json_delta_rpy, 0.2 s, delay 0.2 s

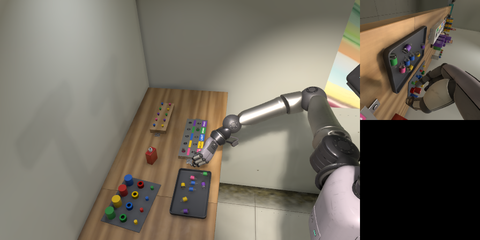R 482 -274 67, 74 -7 -67, 9 100 0, 14, tips 12 21 105, 12 58 106, 5 37 62, -8 34 55. Base. Camera 360 412 889, 18 -73 -66, -98 -18 -6

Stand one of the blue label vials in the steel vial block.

{"arm": {"position": {"x": -1.7, "y": 22.5, "z": -10.6}, "rotation": {"roll": 0.0, "pitch": 0.8, "yaw": 2.2}}}
